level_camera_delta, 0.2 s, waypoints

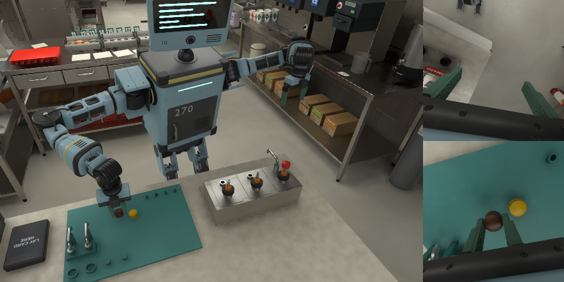R -337 853 677, 0 100 0, 94 0 33, 31. L 384 609 1130, 0 100 0, 84 0 54, 110. Base. Camera 906, 1 60 80, 100 -2 0

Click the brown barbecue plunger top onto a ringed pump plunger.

R542471505500500500469 L500500500 B500500500
